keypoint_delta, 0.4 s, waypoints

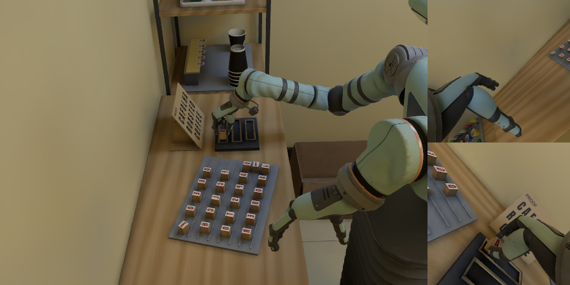R -20 847 1128, -3 100 -1, -100 -3 4, 8, tips 13 25 104, 13 53 105, 6 38 53. L 111 512 411, 0 100 0, 100 0 -3, 81, tips 13 10 103, 18 -89 104, 3 -89 105. Base. Camera 903, -4 62 79, 100 6 0

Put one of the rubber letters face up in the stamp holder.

R500518500492500500508500499t503526488i505473487m500500500 L500500500 B500500500
